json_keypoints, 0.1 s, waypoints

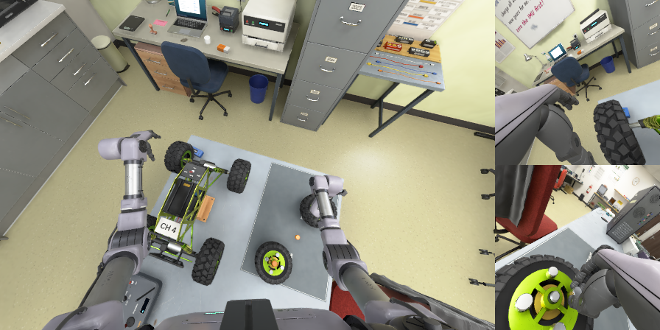R 286 -370 858, 0 0 -100, -96 30 0, 10, tips 15 34 124, 21 58 125, 5 60 124, -11 40 63, -27 38 56. L 593 424 1073, 0 0 -100, -100 0 0, 96, tips 15 12 123, 26 -105 124, 5 -106 125, -16 -106 122, -40 -102 103. Base. Camera 216 -2 1773, 36 -1 -93, -4 -100 0
{"right": {"points": [286.4, -369.6, 978.5, 300.7, -374.1, 858.5, 271.9, -365.1, 858.5], "thumb": [14.8, 33.6, 123.8], "index": [21.4, 58.0, 125.4], "middle": [5.0, 59.5, 124.5], "ring": [-11.4, 40.0, 63.4], "little": [-27.1, 37.8, 56.4]}, "left": {"points": [592.5, 424.0, 1192.8, 534.5, 424.0, 1072.8, 650.5, 424.0, 1072.8], "thumb": [15.0, 12.0, 123.1], "index": [25.9, -105.4, 124.4], "middle": [5.0, -106.2, 125.3], "ring": [-16.1, -106.3, 121.7], "little": [-39.7, -102.0, 103.2]}, "base": [0.0, 0.0, 0.000]}

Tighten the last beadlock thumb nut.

{"right": {"points": [284.9, -368.3, 978.4, 291.6, -375.5, 858.3, 278.2, -360.6, 858.4], "thumb": [16.1, 49.4, 119.0], "index": [20.4, 49.4, 122.5], "middle": [5.0, 53.5, 122.1], "ring": [-11.4, 40.0, 59.9], "little": [-27.1, 37.7, 54.5]}, "left": {"points": [592.5, 424.1, 1192.8, 534.5, 424.0, 1072.8, 650.5, 424.0, 1072.8]}, "base": [0.1, -0.1, 0.000]}
